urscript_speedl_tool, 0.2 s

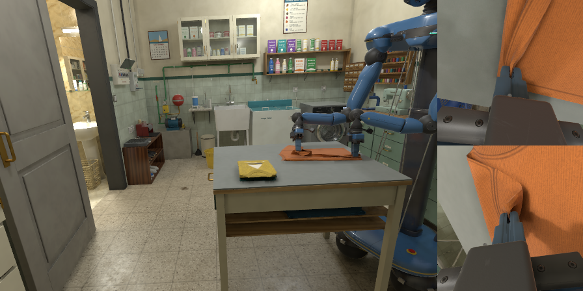R 474 435 1381, -14 78 -61, 4 62 79, 3. L 764 448 1277, 0 99 -12, 6 12 99, 5. Base. Camera 1298, -1 27 96, 100 5 0

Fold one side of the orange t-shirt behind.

speedl(in_tool([-0.005, 0.043, 0.040, 0.11, -0.01, 0.01]), a=5) # right
rq_move(255) # right
speedl(in_tool([0.000, 0.003, 0.018, -0.06, 0.02, 0.00]), a=5) # left
rq_move(237) # left
set_base([0.000, 0.000, 0.00])
